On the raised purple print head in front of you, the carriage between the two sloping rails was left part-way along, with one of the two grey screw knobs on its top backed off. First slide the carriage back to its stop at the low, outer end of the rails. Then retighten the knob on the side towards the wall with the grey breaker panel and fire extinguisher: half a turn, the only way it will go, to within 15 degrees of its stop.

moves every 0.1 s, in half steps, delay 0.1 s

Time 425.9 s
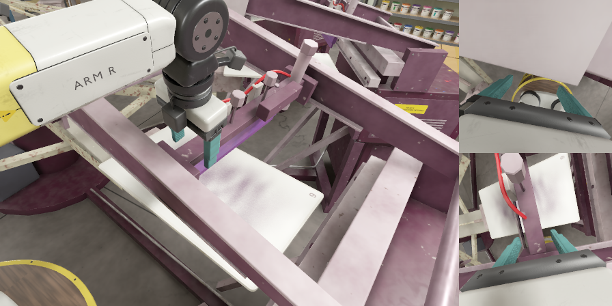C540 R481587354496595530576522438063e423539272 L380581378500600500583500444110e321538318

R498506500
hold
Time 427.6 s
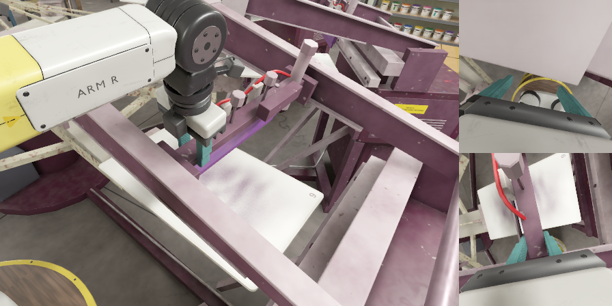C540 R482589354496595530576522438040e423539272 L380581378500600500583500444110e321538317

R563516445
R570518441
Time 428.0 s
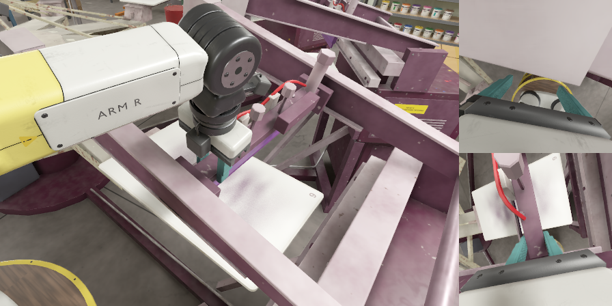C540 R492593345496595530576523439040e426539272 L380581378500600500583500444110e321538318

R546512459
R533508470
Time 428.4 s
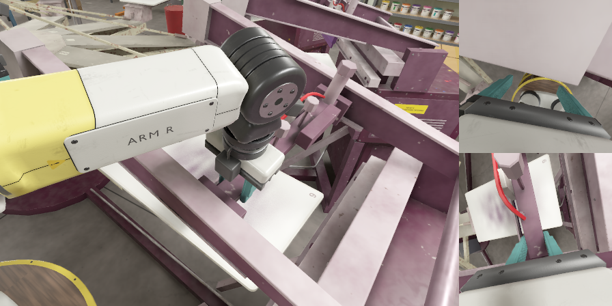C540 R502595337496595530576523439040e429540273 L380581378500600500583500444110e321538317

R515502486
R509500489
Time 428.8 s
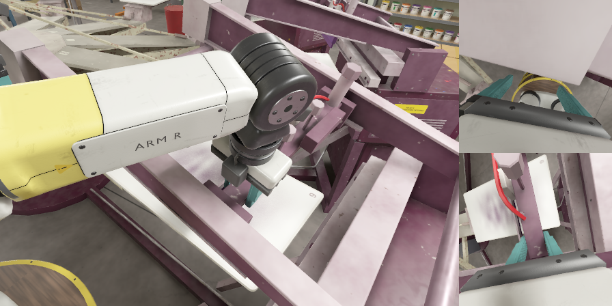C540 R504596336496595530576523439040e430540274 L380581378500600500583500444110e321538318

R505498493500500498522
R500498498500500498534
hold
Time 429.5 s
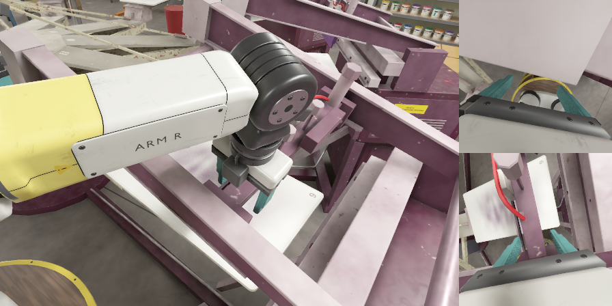C540 R504596336496595530576522438074e430540273 L380581377500600500583500444110e321538318

R498494498
R502476498502494500500
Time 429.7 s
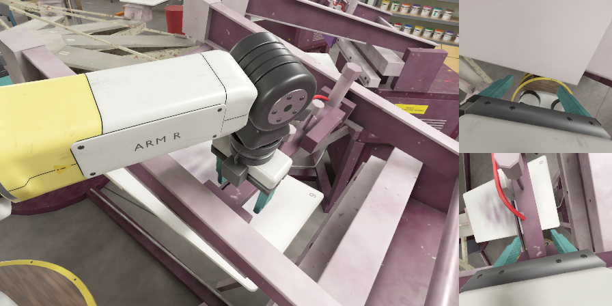C540 R504596336496595530576522438074e430540273 L380581378500600500583500444110e321538317

R508456497504488498500
R518442500504486496500
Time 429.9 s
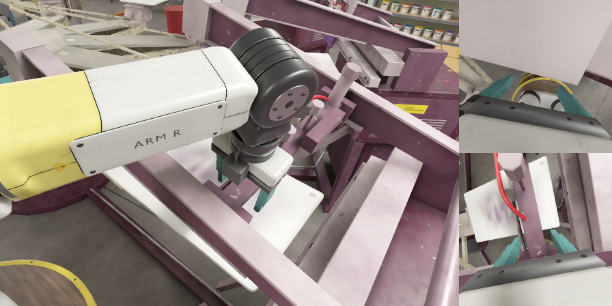C540 R504594336496595530577522440074e430540274 L380581378500600500583500444110e321538317

R525436508504484496500
R530440519506484497500
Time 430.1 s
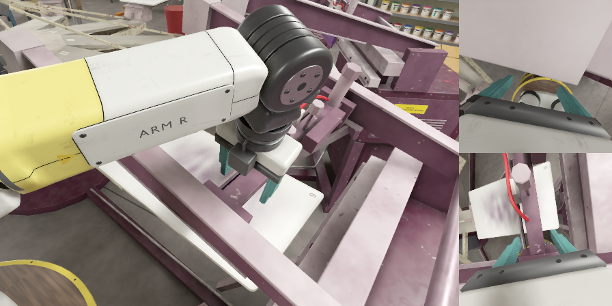C540 R506587336496595531580522445074e432541275 L380581377500600500583500444110e321538317

R535448529506484497500
R540456536506484497500
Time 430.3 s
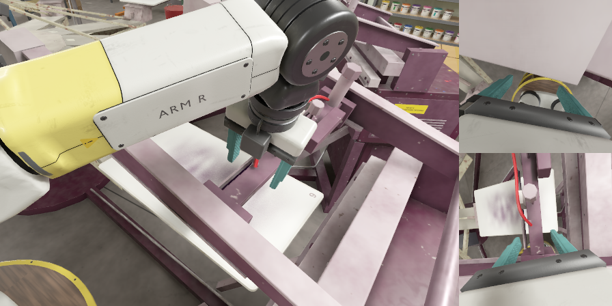C540 R510581338495594533584522450074e438543279 L380581378500600500583500444110e321538317

R542466542506486495500
R541480544506486495500
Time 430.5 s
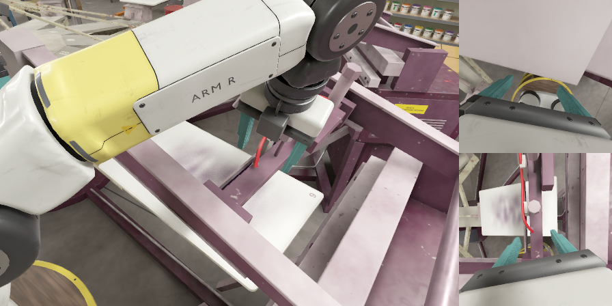C540 R515576342494594534587522456074e445547285 L380581378500600500583500444110e321538317

R533492543508484497474
R524504538508484497500
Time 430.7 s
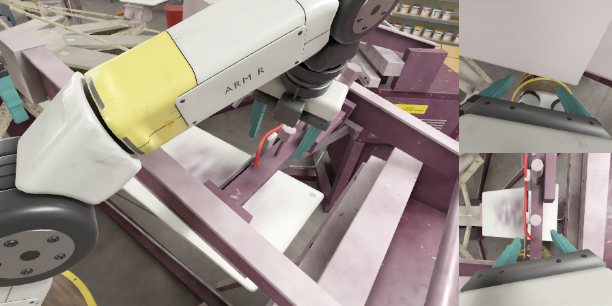C540 R519573346494593536590521461074e453552291 L380581378500600500583500444110e321538317

R517512528508486497500
R508512519506490497500
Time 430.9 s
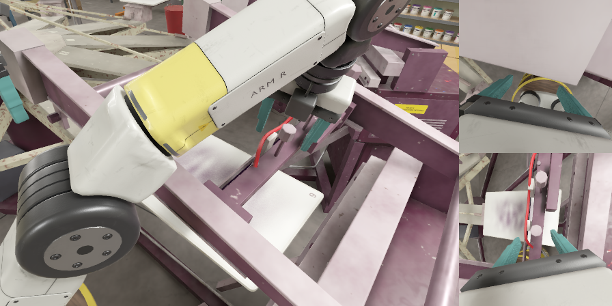C540 R523574351492592538592521467074e460558295 L380581378500600500583500444110e321538317

R501510510504494498500
R498506504
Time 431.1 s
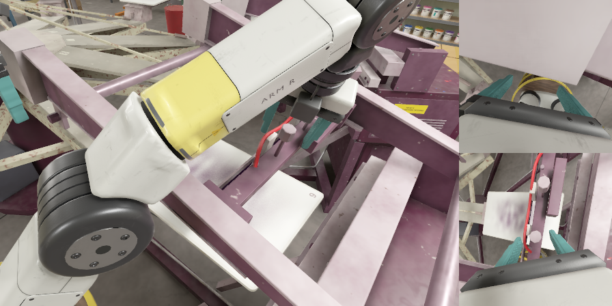C540 R524575353491592539594521472057e461559296 L380581377500600500583500444110e321538317

hold
hold
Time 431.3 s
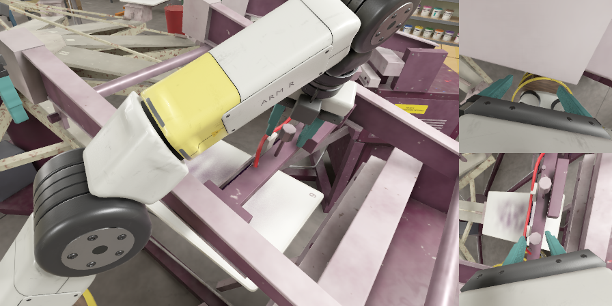C540 R524576354491591540594521473048e461559295 L380581377500600500583500444110e321538317

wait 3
R496498498500500500460
R496498498500500500460
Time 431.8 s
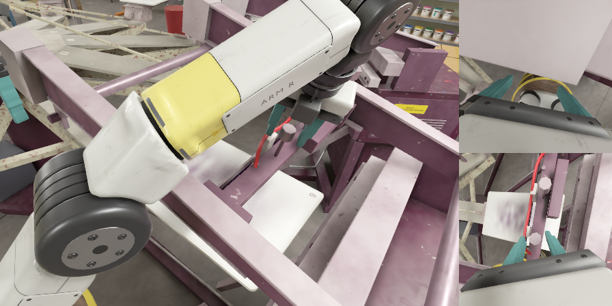C540 R524576354492591540594521473048e461559295 L380581377500600500583500444110e321538317

R498498498500500500460
R498500498500500500460
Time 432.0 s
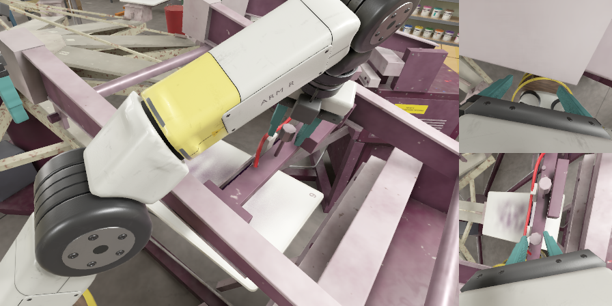C540 R524576354492591540594521473029e461559295 L380581377500600500583500444110e321538317

hold
hold
R496498498499514506500
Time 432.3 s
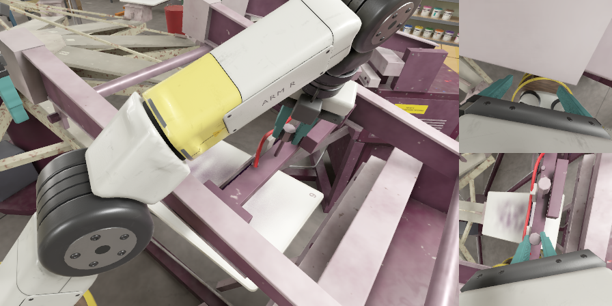C540 R524576354492591540594521472025e461559296 L380581377500600500583500444110e321538317

R496498498498540516500
R496498498495566531500
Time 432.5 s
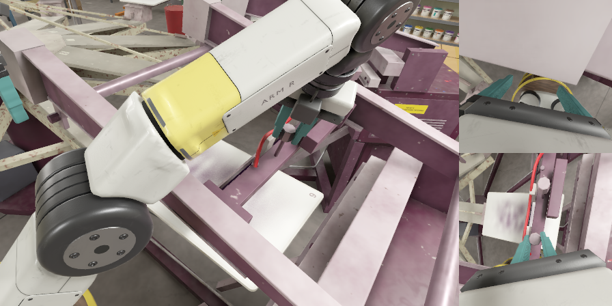C540 R524576354492592539593521469025e461559296 L380581377500600500583500444110e321538317

R494498499496586543500
R496500498499598548500
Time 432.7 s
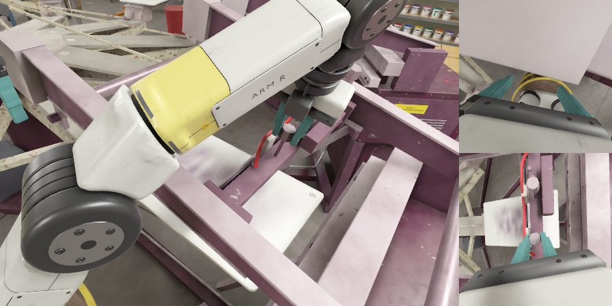C540 R524576354495592538581526447026e459557296 L380581378500600500583500444110e321538317

R496500498499602550500
R496500498499602552500
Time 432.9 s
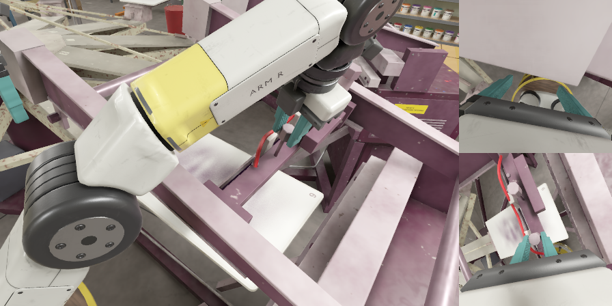C540 R524576354496593537552534422028e459557297 L380581378500600500583500444110e321538317

R496500498501602550500
R496502496501602548500
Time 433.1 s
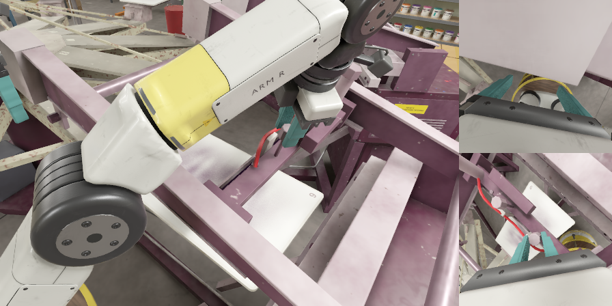C540 R524576354494593536513537408030e460559298 L380581378500600500583500444110e321538317

R498502496501602548500
R498502496499602546500
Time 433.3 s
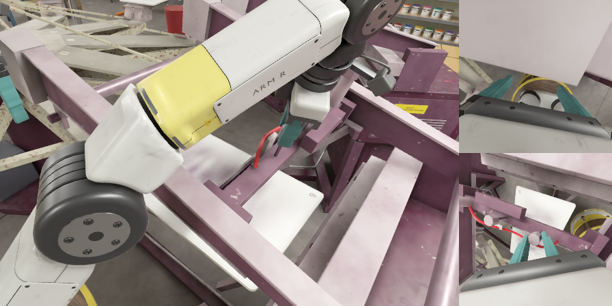C540 R524576354493593537472534410031e460559299 L380581378500600500583500444110e321538317

R499502494497602545500
R499502492495602545500
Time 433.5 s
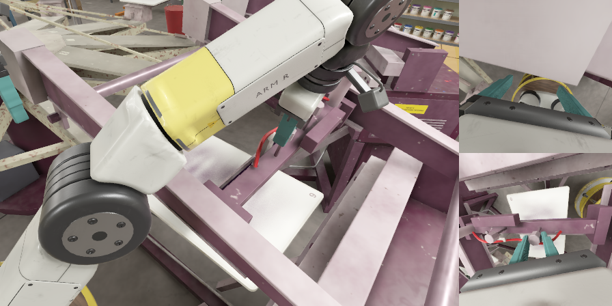C540 R524576355492592538436525427031e461559299 L380581378500600500583500444110e321538317

R497502492495602545500
R497504490492594541500
